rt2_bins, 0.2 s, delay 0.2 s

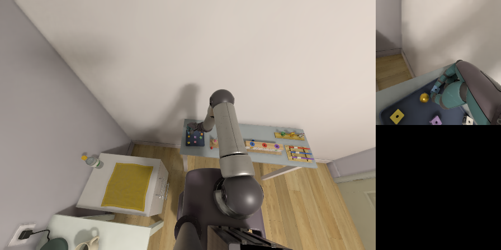R 530 195 23, -16 21 -97, 79 62 0, 5, tips 15 33 125, 15 62 126, 6 44 75, -10 40 66, -21 39 60. Base. Head 5 59. Camera 11 161 998, 52 5 -85, 9 -100 0

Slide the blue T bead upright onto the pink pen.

0 128 128 128 128 128 128 255 130 135 125 130 122 125 128 128 127 128 128 127 129 128 127 128 128 128 128 128
